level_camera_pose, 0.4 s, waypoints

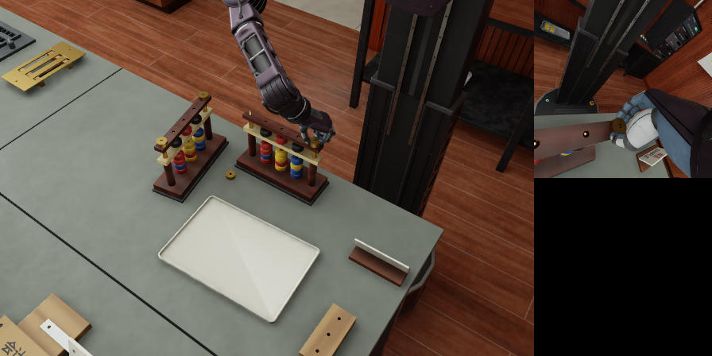R 111 867 888, -1 100 1, 98 0 21, 21, tips 13 23 104, 19 56 105, 5 57 104, -8 34 52, -17 33 47. Base. Camera 1061, -1 75 66, 100 1 0
R528717472499600501598500521021t500500500i500500500m500500500r500500500l500500500 B500500500

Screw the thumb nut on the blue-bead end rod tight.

R528717472500600500577500436006t502516496i499493499m499492498r499500497l500500498 B500501500
